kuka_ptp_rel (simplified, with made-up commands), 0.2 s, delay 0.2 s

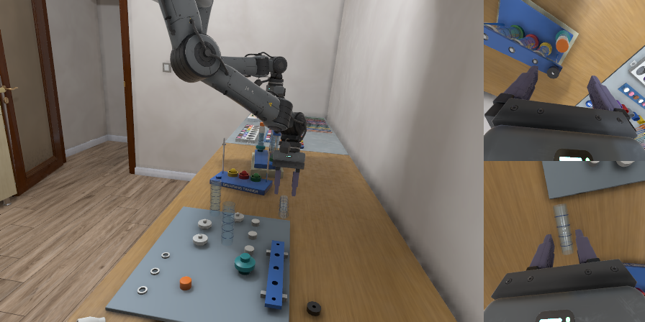R joints 15 4 -47 59 -11 -78 -36, 395 -101 62, 1 -28 -96, -100 -2 0, 42. L joints -14 -6 25 112 3 -97 -4, 310 385 222, 0 0 -100, -42 91 0, 94. Torso joints 710. Base. Camera 375 -958 428, -13 94 -31, 99 16 6

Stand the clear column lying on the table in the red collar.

R: PTP_REL {A1 -0.03, A2 -0.06, A3 -0.10, A4 -0.04, A5 0.06, A6 0.03, A7 0.06}
L: PTP_REL {A1 0.00, A2 0.01, A3 0.06, A4 0.02, A5 -0.01, A6 -0.02, A7 -0.05}
